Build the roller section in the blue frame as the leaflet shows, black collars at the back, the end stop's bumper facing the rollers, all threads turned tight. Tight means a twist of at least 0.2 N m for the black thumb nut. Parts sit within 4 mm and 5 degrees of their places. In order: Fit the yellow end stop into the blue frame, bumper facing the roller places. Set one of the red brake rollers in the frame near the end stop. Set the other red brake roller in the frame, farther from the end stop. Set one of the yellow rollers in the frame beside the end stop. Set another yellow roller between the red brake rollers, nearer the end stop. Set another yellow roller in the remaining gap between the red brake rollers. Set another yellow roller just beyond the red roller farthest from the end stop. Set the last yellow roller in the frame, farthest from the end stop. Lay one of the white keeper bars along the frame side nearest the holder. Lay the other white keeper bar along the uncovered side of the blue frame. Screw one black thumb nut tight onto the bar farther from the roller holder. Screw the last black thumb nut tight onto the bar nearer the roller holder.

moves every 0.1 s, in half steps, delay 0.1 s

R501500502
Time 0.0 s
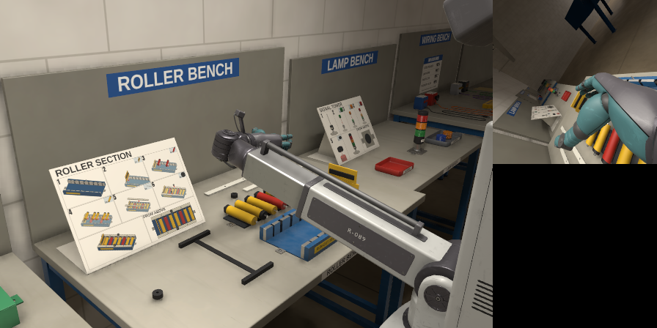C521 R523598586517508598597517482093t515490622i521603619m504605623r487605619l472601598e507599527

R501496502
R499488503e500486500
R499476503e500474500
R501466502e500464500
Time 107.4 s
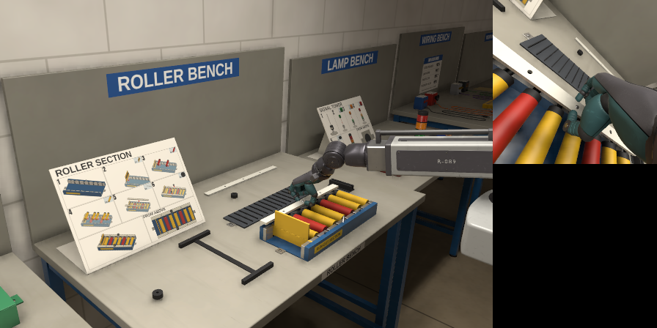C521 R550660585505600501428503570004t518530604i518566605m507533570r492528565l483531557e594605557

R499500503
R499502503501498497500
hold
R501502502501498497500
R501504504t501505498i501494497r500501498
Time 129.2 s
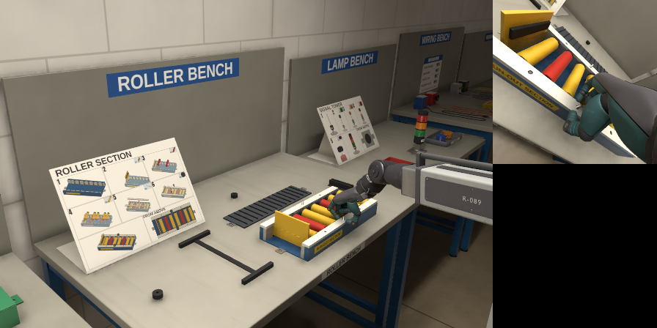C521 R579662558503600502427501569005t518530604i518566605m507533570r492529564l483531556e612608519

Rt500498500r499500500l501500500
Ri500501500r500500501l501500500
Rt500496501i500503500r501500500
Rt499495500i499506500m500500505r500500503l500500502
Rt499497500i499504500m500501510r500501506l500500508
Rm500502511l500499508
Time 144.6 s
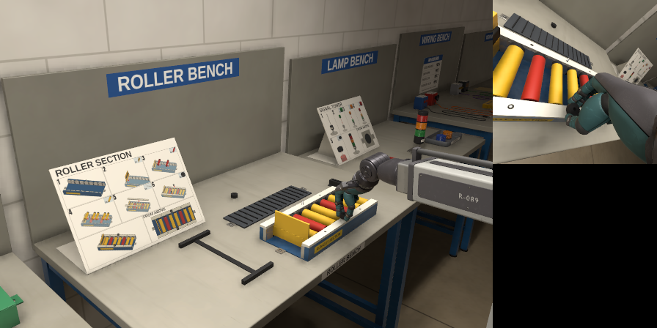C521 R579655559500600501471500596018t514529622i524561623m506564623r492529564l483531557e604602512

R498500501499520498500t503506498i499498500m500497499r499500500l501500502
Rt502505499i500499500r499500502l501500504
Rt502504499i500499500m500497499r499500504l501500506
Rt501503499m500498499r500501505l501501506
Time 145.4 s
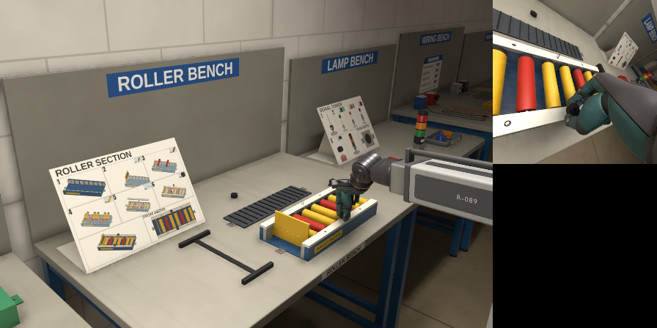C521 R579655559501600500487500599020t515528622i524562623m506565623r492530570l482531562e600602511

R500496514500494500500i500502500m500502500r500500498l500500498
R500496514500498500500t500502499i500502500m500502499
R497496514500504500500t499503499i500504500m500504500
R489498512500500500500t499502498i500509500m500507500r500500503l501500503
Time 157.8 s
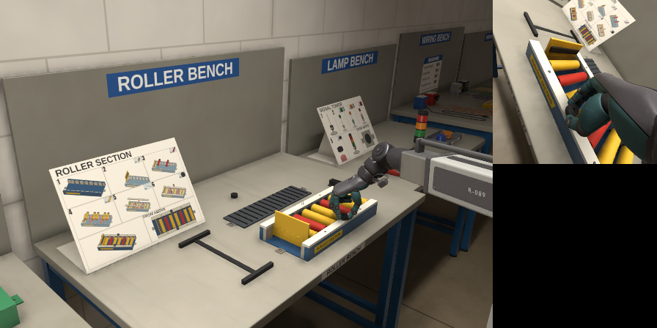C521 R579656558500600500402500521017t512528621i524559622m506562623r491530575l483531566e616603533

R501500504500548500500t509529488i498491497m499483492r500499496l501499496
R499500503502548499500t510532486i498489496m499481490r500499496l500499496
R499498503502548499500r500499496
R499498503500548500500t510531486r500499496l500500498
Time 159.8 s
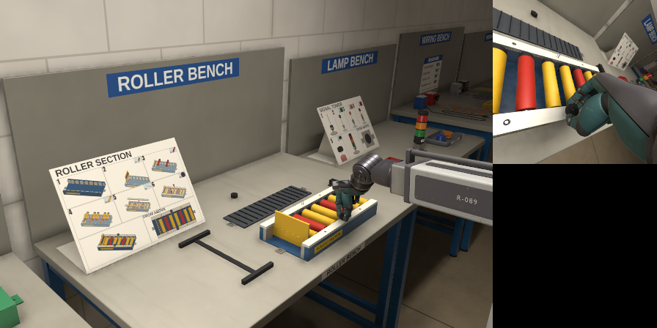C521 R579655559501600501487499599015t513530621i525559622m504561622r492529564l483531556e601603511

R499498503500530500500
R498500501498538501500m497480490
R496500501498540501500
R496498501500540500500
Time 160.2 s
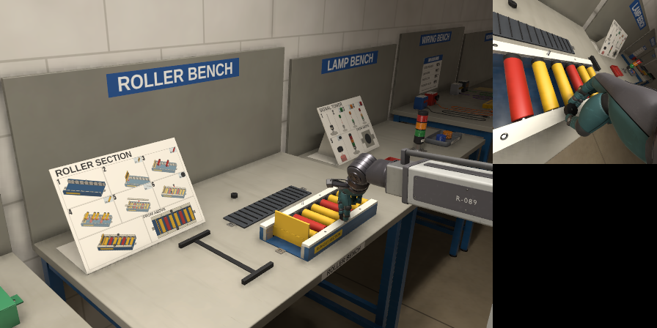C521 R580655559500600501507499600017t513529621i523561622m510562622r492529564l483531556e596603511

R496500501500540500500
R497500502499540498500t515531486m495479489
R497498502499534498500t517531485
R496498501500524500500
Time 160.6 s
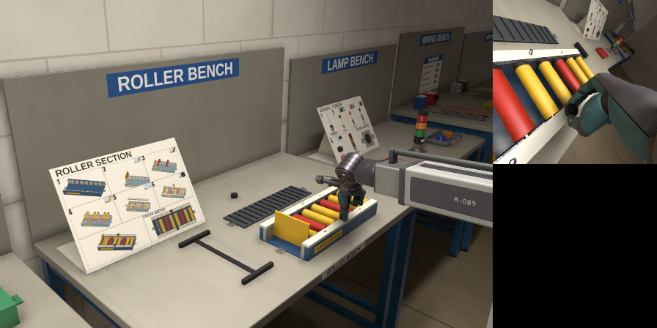C521 R580655559501600501536499593016t509530621i523561622m508561623r492529564l483531556e589603512

R496500501500514500500t518531485i498485495m502488494
Ri498483495m504494497
hold
Ri496482494m502490495
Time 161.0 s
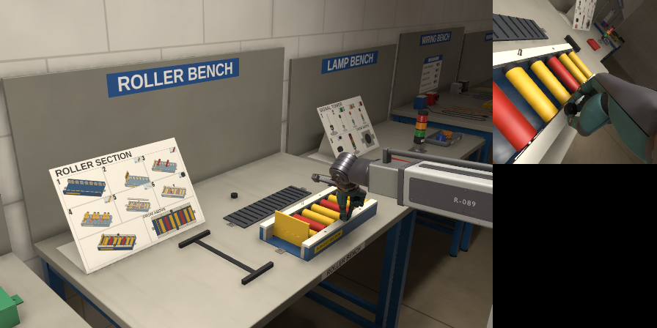C521 R580655559501600501546499589013t510531621i524562622m503557621r492529564l483531556e586603513

hold
R492500506498510501500t517529485i495481493m500488494
R492500506498520501500
R493500504500530500500
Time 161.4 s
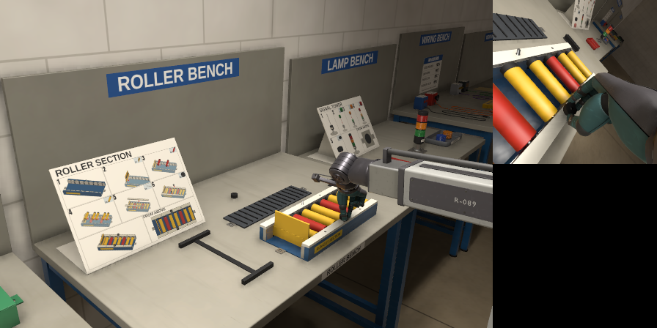C521 R580655559501600501547499588014t511531621i525562623m505557621r492529564l483531556e586603513

R493500504500536500500
R493500504501540502500t518530484
R493500504499542503500
R493500504498542501500
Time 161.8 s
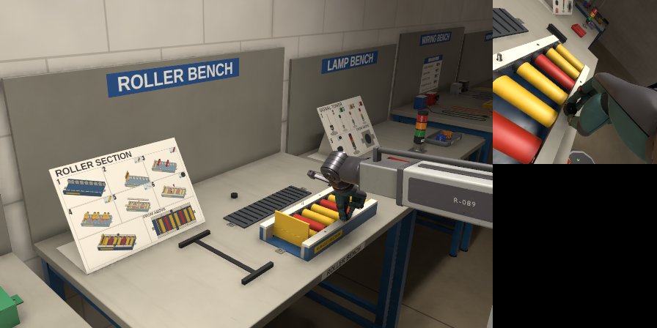C521 R580655558501600501568499573014t510531621i525561622m505557621r492529564l483531556e580603517

R493500504500540500500
R493500504500534500500
R494500506498526501500t522530485i495480493
R494500506498516501500
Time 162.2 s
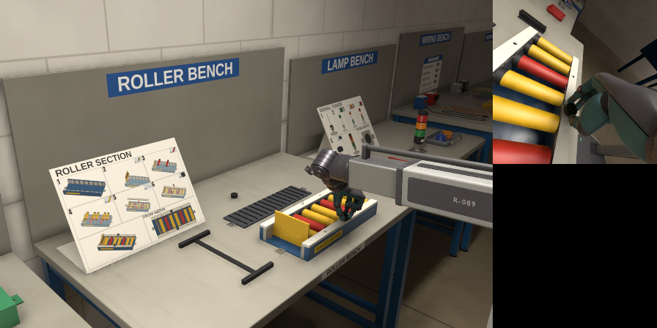C521 R580655558501600501586499552013t507532620i525561622m505558621r492529564l483531556e575604522

R493498507t511528487i497485495
hold
hold
Rt510520493i498488497m500491496r500500499
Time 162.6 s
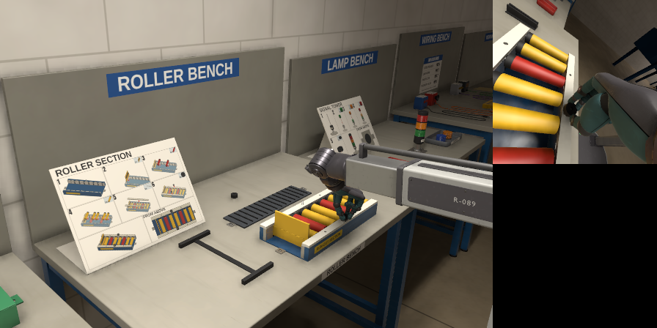C521 R580655558501600501589499546012t506533620i524562623m505557621r492529564l483531556e574604523

Rt504507498i499496499m500497498l501500500
Rt501499500i500501500m500501500r499500500l500500499
Rr499500500l499500500
Rt502499500i500501500r500500499l500500501
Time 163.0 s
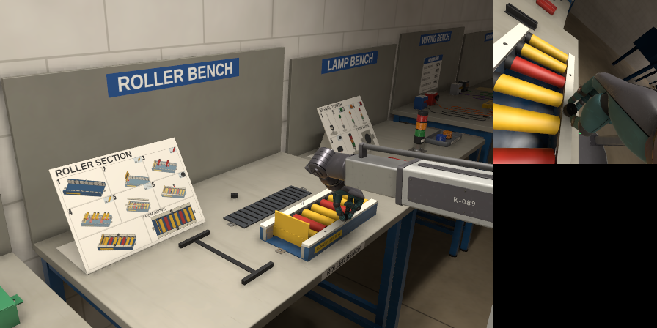C521 R580655558501600501589499545014t504532620i524563623m505559621r492529564l483531556e573603524

Rt502499500m500500499r501500500l500500501
Rt502498500i500502500m500502499
Rt505493501i500507500m500507500r500500503l500500502
Rt509490502i500511500m501513501r499499506l500500508
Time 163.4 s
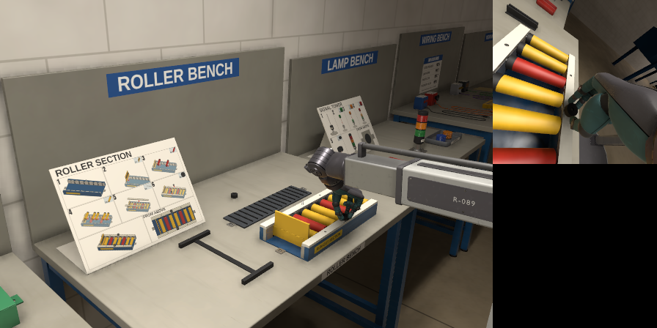C521 R580655559501600501589499545020t505528620i524565623m505562621r493529564l482531556e573603524

Rt509492502m501514501r499501509l500501510
Rt506497501i500504500m501507501r499502508l500501510
Rm500501500r500501505
Ri500499500m500498500r500501503l500500504
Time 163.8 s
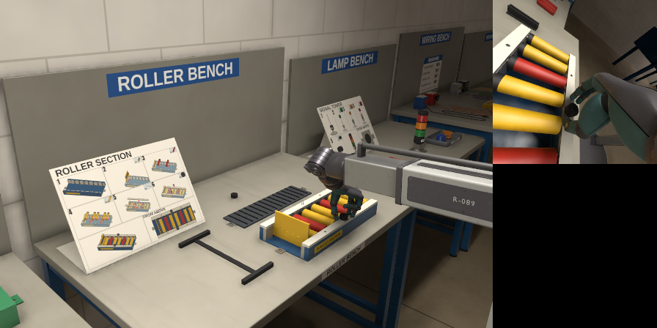C521 R579655559500600501589499546039t514520622i524575623m506575623r492530574l482531566e573603524

Rr500501503l500501502
Rl500501502
Rl500501502
hold
R500500500500498500500
R498500501500486500500
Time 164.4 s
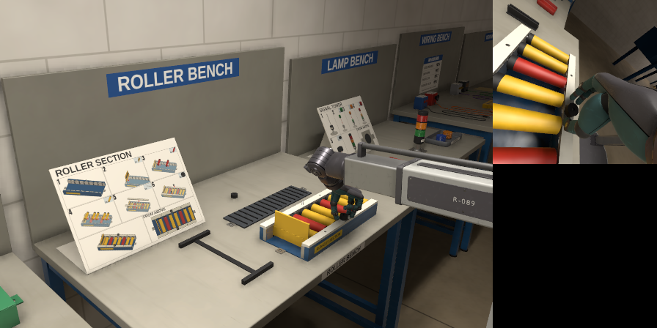C521 R580655559500600501589499546038t515521622i524574623m506574623r492531578l482532570e573603524

R498500501500472500500
R498500501500458500500
R500500500500448500500
R500498500500444500500
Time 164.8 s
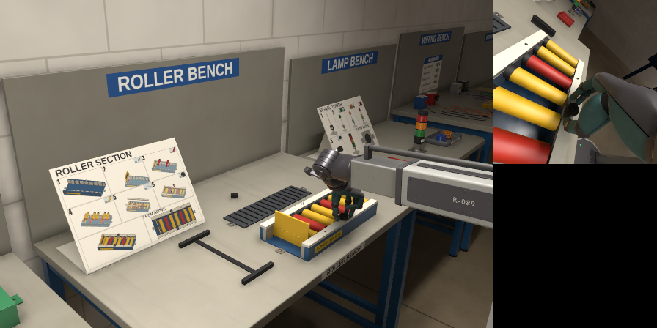C521 R579655559501600500575499566038t515521622i524574623m506574623r492531578l482532570e576603520

R500498500500444500500
R498500501500444500500
R499500503500444500500
R501500502500444500500
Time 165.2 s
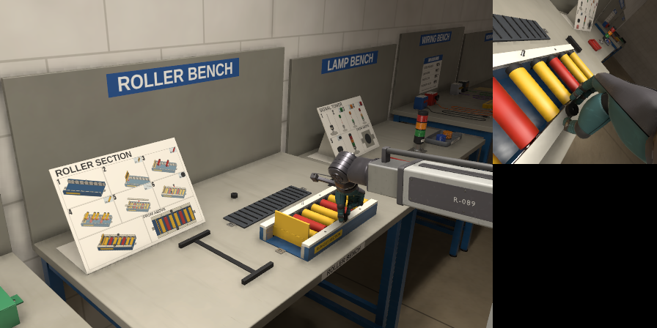C521 R579655559501600500540500592038t515521622i524574623m506574623r492531578l482532570e586603513

R500500500501444502500
R500500500501454502500
R501500502500468500500
R499502503500482500500
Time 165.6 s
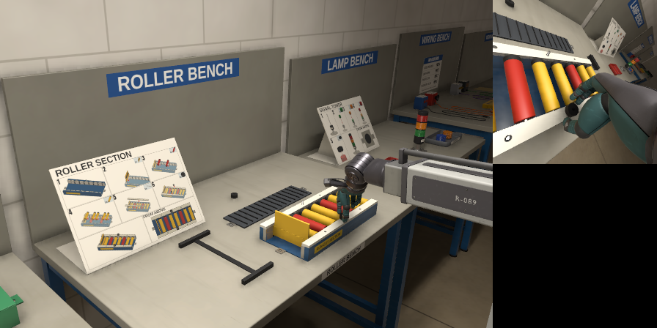C521 R579655559501600501504499600038t515521622i524574623m506574623r492531578l482532570e596602510

hold
hold
R500500500
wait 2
Rt500503500i500497500m500497500
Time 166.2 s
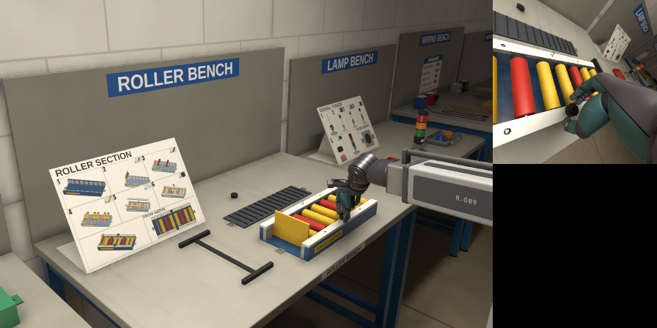C521 R579655559501600501498499600038t515521622i524574623m506574623r492531578l482532570e598602510

R499502503t500504500i500496500m500496500
Rt500504500i500496500m500496500
Rt500504500i500496500m500496500
Rt500504500i500496500m500496500
Rt500504500i500496500m500496500
Rt500504500i500496500m500496500
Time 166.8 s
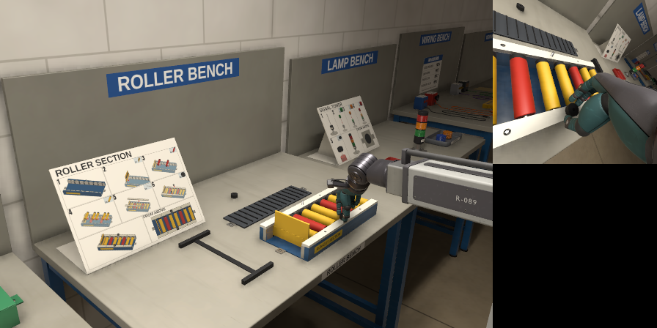C521 R579655559501600501498499600026t515526622i524568623m506568623r492531578l482532570e598603510

Rt500504500i500496500m500496500
Rt500499500i500496500m500501500
Ri500495499m500501500
Ri500495499
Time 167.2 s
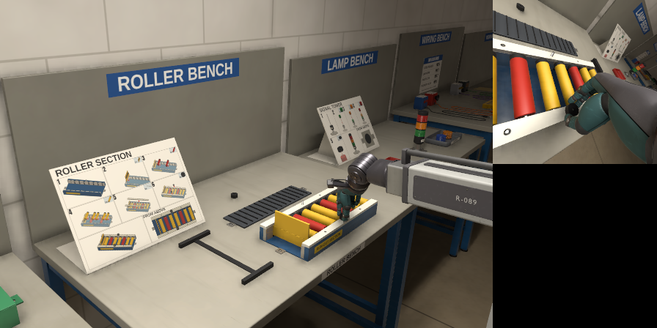C521 R579655559501600501498499600021t515528622i524563623m506565623r492531578l482532570e598603510

Rt500506498i499498499m500497499
Rt501515496i498494499m500493498r500499496l501499497
Rt502517495i498493498m500492497l502499496
Rt502517495i498491498m500492497r500499496
R501500504t502519493i498489497m499490496r500499496l502500496
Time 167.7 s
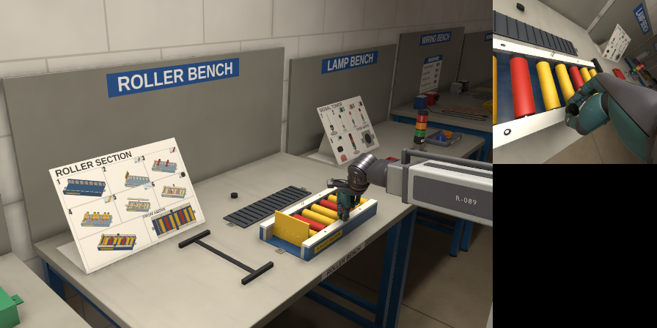C521 R579655559501600501498499600018t515530621i524562623m506565623r492531576l482532568e598603510

R501500504500502500500t502522491i498488496m499488495r500499496l501499496
R499500503500506500500t503525490i498487496r500499496
R501500502500510500500t503528488i498486496m500487495r500499496l501499496
R502500503500512500500t503526489i498488496m500488495r500499496l501500496
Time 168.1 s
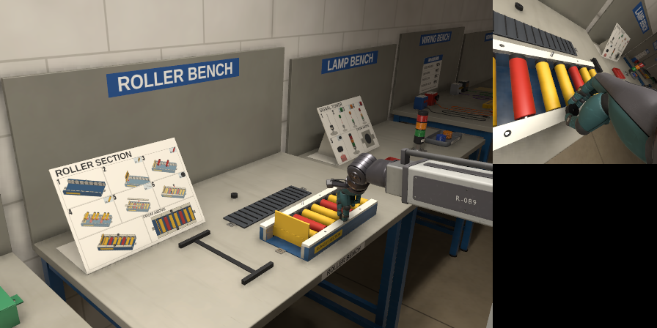C521 R579655559501600501500499600017t515530622i523560622m506564622r492529572l483531563e597603511

R502500503500516500500t503524490i498488497r500499496
R502500503500522500500t504527488i498487496m499487494r500499496l500500498
R502500503500530500500t505531485i497486495m499485493r500500496l500500498
R502500503500540500500t506532484i497485495m499484492
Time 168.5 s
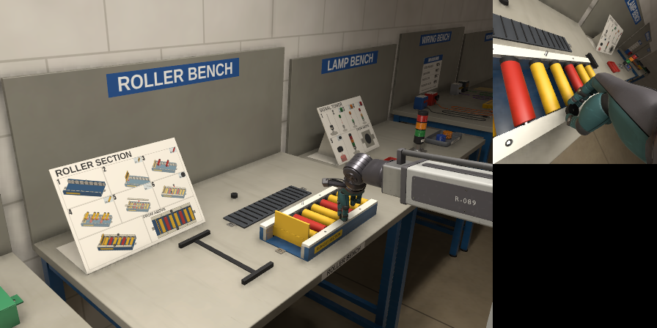C521 R579655559501600501513499599017t513530622i524560622m507564623r492528568l484530559e594603511

R504500502500548500500t508532484m499483492r500500497l500501499
R504500502500550500500t510532485i497487496r500500497
R506500501499548498500
R506500501497550499500t514531485m498481492
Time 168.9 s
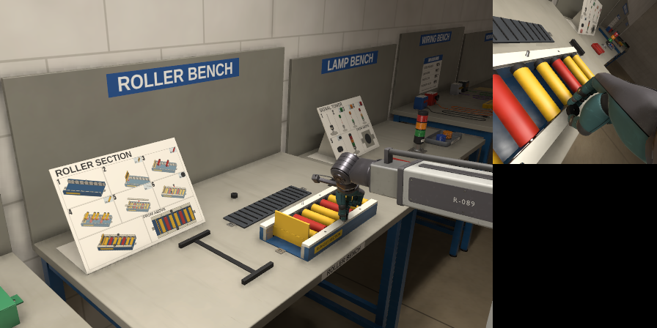C521 R579655559500600501544499590015t508531621i524558622m507565623r492528565l483531557e586603513

R507500500499546498500
R507500500500536500500t519531485m499481491
R509500499500524500500
R508498497497514499500t523532484
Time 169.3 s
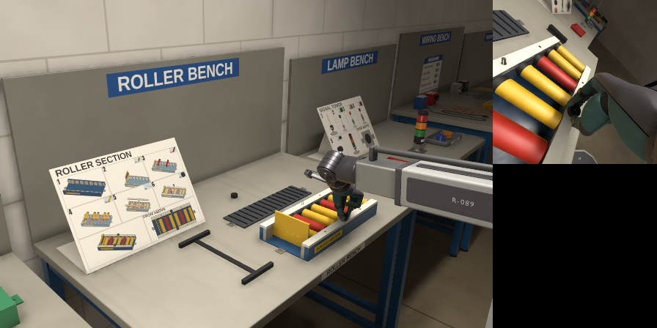C521 R578655560500600501569499573013t503532620i524555621m505565623r492528564l483531556e579603517

hold
Rt525532483m498480490
R509498496500504500500
Rt526533483i497490496
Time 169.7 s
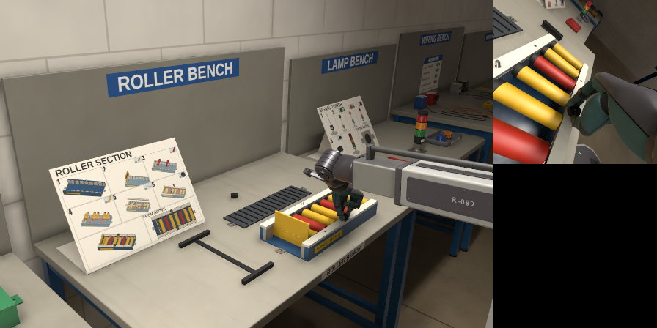C521 R578655560501600500572499569013t503532620i524555621m507565623r492528564l483531556e578603519

Rt525533483i497489496m502482492
Rt514517494i498494498m502491496
R507500500t498500500i499499500m501500500r500500501
Rt498500500i499499500m499500500r500500501
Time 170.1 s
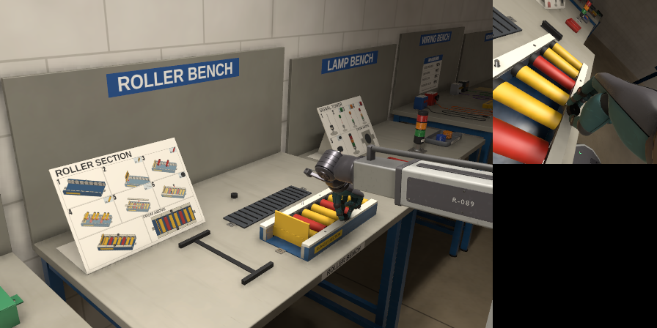C521 R579655559500600501572499569014t507532621i525557622m505565622r492528564l483531556e578603518

Rt499499500i499500500m499501500r500500499
Ri499501500r500500499
Rt501499499i499502500m499501499
Rt502496499i500506501m499505500r500500501
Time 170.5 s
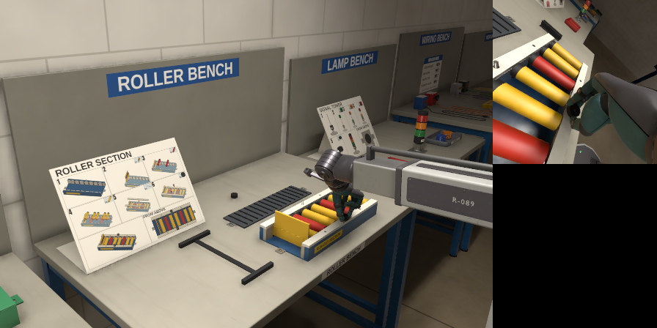C521 R579655559500600501573499569017t503529621i525557622m503566623r492528565l483531557e578603519

Rt507493500i499514501m501509500r499501506l499501504
Rt510492502i499518501m502510501l500500505
Rt508495502i499512500m503506501r499502510l500500509
Rt505499501i500504500m502502500r500502508l500501507
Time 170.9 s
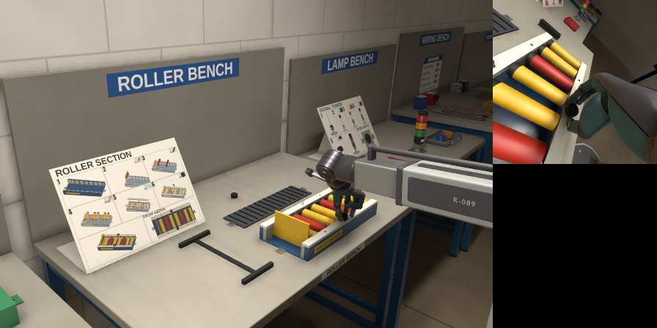C521 R580655559501600501573499568037t511522621i524572623m504576623r492529570l482531561e578603518

Ri500498500m501499500r500502506l500501508
R500496500m501498500l500501506
R500488500m501497500
R499478503
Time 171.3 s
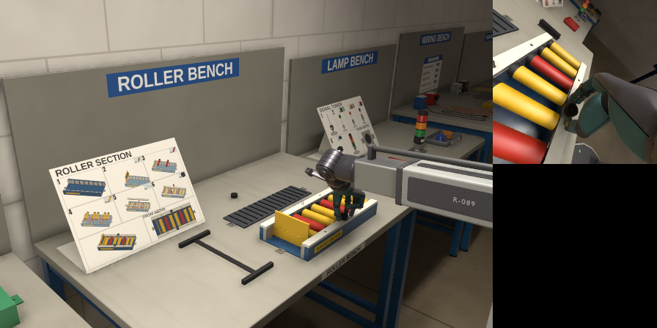C521 R580655559501600501573499568037t514522622i524573623m506575623r492531578l482532569e578603518

R499466503m500498500
R501466502
R500474500
R498486501
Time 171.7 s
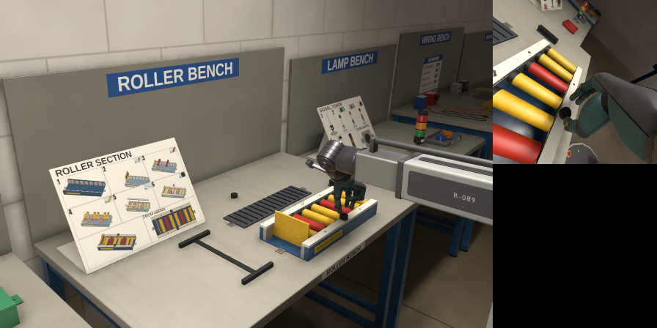C521 R580648559500600501573499568035t514522622i524572623m506573623r492531578l482532570e578597518

R499494503
hold
hold
hold
B503500500
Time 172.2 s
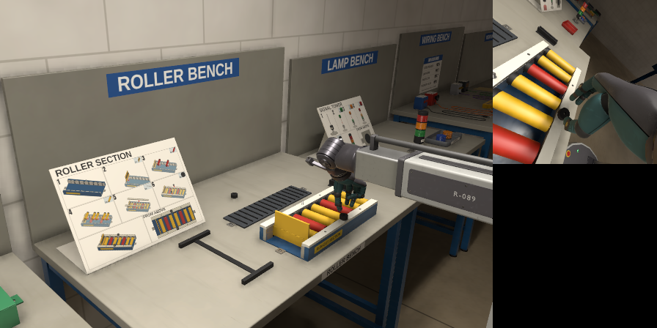C521 R580646559501600500573499568035t514522622i524572623m506573623r492531578l482532570e578596518

B514501500
B528501500
B540501500
B548502500
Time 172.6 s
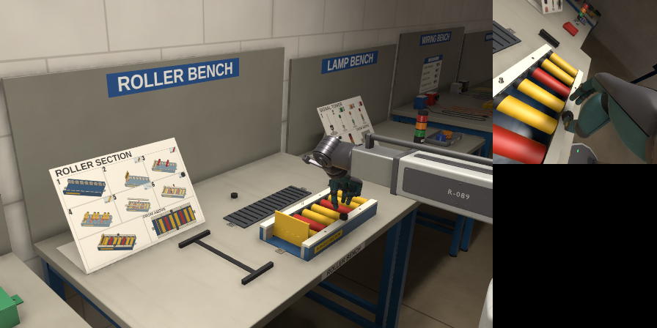C521 R575646563500600501573499568035t514522622i524572623m506573623r492531578l482532570e574596523

B551502500
B550502500
B543502500
B533501500
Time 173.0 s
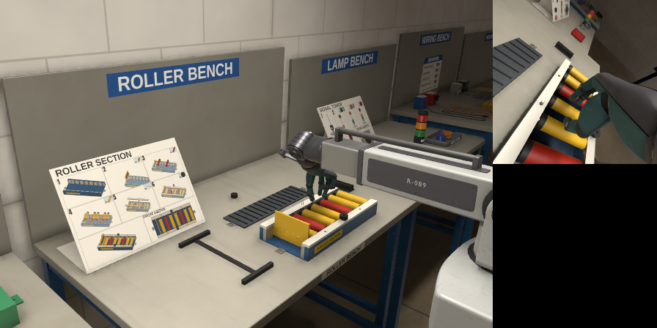C521 R559647578501600500573499568035t514522622i524572623m506573623r492531578l482532570e558596537

B519501500
hold
hold
hold
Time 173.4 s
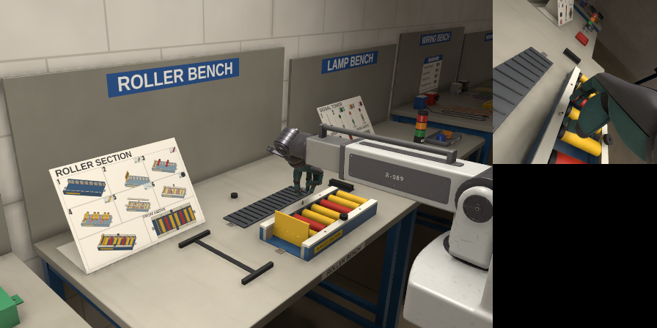C521 R552647585501600500573499568035t514522622i524572623m506573623r492531578l482532570e551596544

hold
hold
hold
hold
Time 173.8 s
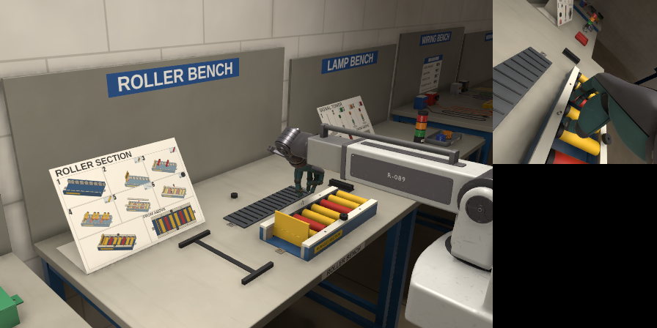C521 R552646584501600500573499568035t514522622i524572623m506573623r492531578l482532570e551596544

R490500509500498500500t501499500i500501500m500501500
R475500520500492500500i500502500
R457500529500478500500
R442500539500462500500i500501500
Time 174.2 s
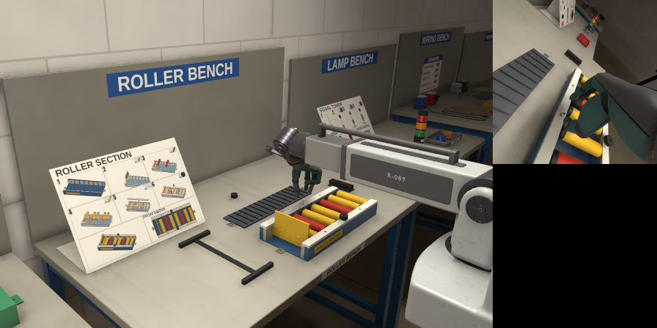C521 R550646586501600501571499570037t515522622i524573623m506574623r492531578l482532570e549596545

R435500546500450500500
R431500549500444500500
R430500550501440502500
R429500548499438503500
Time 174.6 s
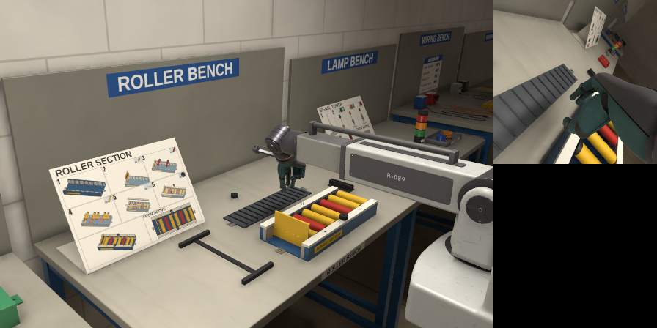C521 R536646595501600500543499590037t515521622i524574623m506574623r492531578l482532570e544596550

R432500546499440503500
R435500546501444502500
R445500540501452502500
R451500535501460502500
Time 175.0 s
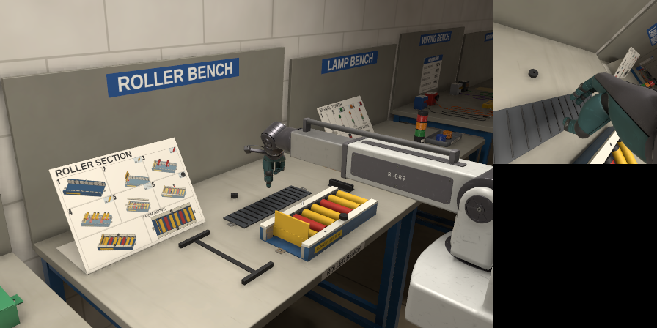C521 R522646604501600500505500600038t515521622i524574623m506574623r492531578l482532570e541596559

R445504540501458502500
R435506546499450503500
R430512550499444503500
R434516545501442502500
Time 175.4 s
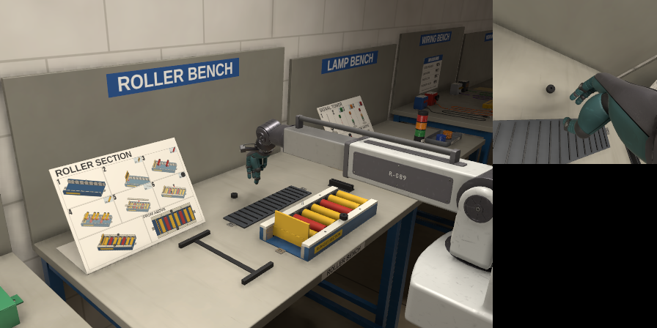C521 R508647614501600500466500594038t515521622i524574623m506574623r492531578l482532570e536596570

R445520540501446502500
R455522533499452503500
R467522522498468501500
R478522515500484500500
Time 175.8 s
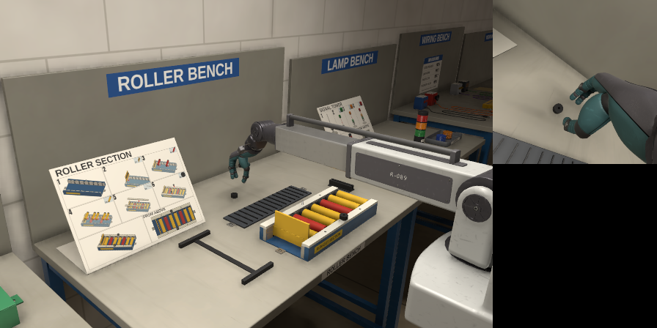C521 R495651623501600500432500573038t515521622i524574623m506574623r492531578l482532570e532600585

R491514508
R498504504
hold
hold
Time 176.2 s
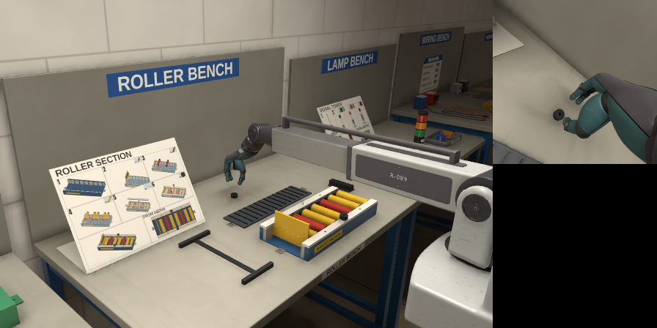C521 R492654625501600500427501568038t515521622i524574623m506574623r492531578l482532570e530603589

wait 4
R500508500
R500520500
R500534500500498500500
R500546500
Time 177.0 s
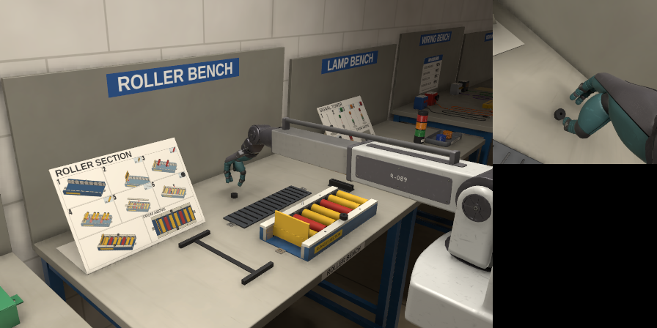C521 R492656625501600500427500568038t515521622i524574623m506574623r492531578l482532570e530604589

R500548500
R498542501
R498532501
R500522500
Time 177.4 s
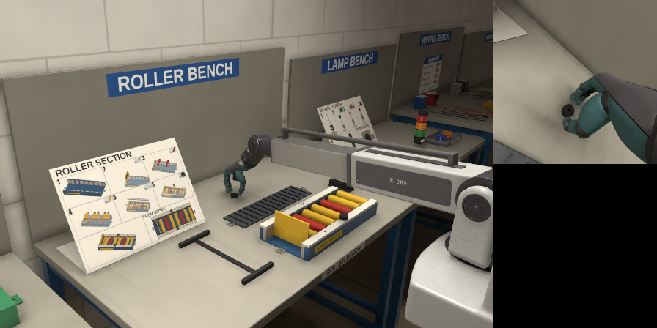C521 R492666625501600500426500567038t515521622i524574623m506574623r492531578l482532570e530613589

R500510500
hold
R500500500
hold
Rt500501500i500496500m500498500
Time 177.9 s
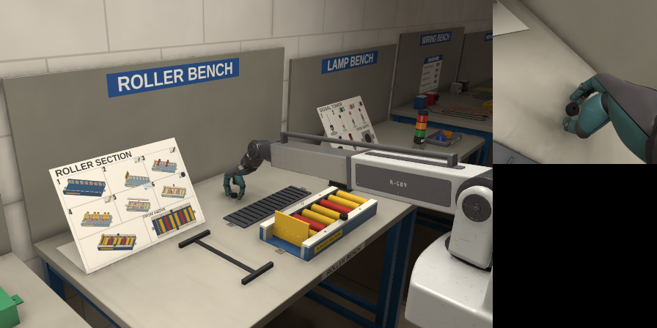C521 R492669625501600500426500567038t515521622i524574623m506574623r492531578l482532570e530616589

Rt500505500i500493500m500494500
Rt500508500i500493500
Rt500506501i500493500m500494500
Rm500494500
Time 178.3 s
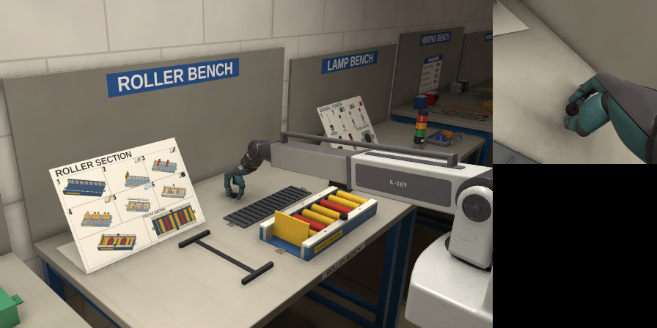C521 R492669625501600500426500567026t515527622i524568623m506569623r492531578l482532570e530616589

Rt500504500m500496500
Rt500507498i499494499m500496499
Rt502519493i498489497m499491496r500499496l501500497
R501498502t502524489i498486496m499488494l501499496
